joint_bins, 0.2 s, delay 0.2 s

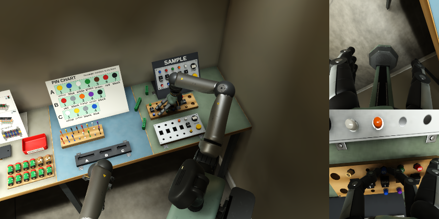R joints 3 120 -21 97 -67 28 57, 376 -622 892, 3 2 -100, 76 65 4, 12, tips 0 -16 145, 23 101 131, 0 13 147, -23 103 129. L joints 128 13 -112 102 -70 33 -92, 484 22 947, 0 0 -100, 0 -100 0, 126, tips 0 76 145, 23 -74 147, 0 -74 147, -23 -74 147. Torso joints 593. Base. Camera 5 425 2385, 23 -55 -80, -92 -38 0

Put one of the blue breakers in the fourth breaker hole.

129 129 128 128 127 129 128 0 128 137 123 128 123 133 128 114 120 128 124 132 128 128 128 128 128 128 128 255 128 128 128 128 128 128 128 128 128 128 128 128 128 128 128 128
